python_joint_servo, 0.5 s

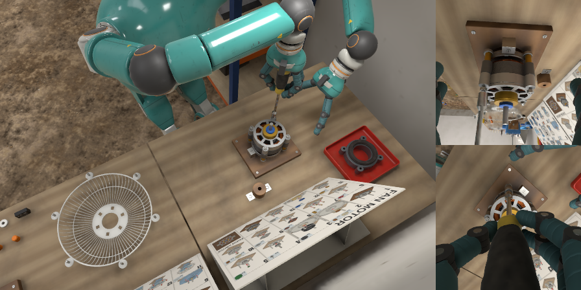R joints 143 37 -84 80 119 -93 46, 473 42 255, 0 1 -100, 88 47 1, 15, tips 0 -17 145, 12 15 146, -12 16 146. L joints 119 70 -90 92 -45 65 23, 527 108 134, -13 -56 -82, 97 -24 1, 126, tips 0 75 146, 12 -74 147, -12 -74 147. Torso joints 387. Base. Camera 762 -419 930, -36 30 -88, 68 73 -3
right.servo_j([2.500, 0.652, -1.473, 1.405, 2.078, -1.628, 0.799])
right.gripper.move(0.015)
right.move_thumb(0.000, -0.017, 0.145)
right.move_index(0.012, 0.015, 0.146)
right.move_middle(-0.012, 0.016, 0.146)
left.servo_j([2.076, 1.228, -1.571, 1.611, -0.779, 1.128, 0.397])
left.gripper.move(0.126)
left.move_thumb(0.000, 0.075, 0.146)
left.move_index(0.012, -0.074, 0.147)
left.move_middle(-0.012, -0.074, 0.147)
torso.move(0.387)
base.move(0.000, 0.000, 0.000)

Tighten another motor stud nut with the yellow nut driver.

right.servo_j([2.423, 0.627, -1.352, 1.386, 1.991, -1.704, -0.357])
right.gripper.move(0.000)
right.move_thumb(0.000, 0.003, 0.136)
right.move_index(0.012, -0.001, 0.139)
right.move_middle(-0.012, 0.002, 0.140)
left.servo_j([2.074, 1.227, -1.571, 1.611, -0.779, 1.127, 0.396])
left.move_thumb(0.000, 0.076, 0.146)
left.move_index(0.012, -0.073, 0.146)
left.move_middle(-0.012, -0.073, 0.147)
